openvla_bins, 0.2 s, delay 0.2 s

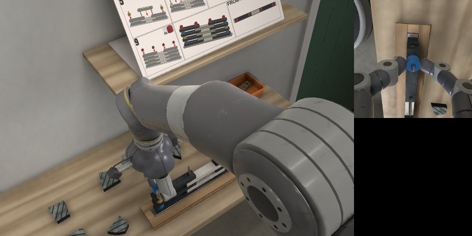R -49 166 862, 5 69 73, -55 -59 59, 17, tips 0 -21 176, 30 102 172, 0 19 178, -30 102 173. Base. Camera 847, -6 -70 -72

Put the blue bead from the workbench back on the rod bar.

128 131 131 128 128 128 3 128 128 128 128 128 128 128 128 128 128 128 128 128 128 128
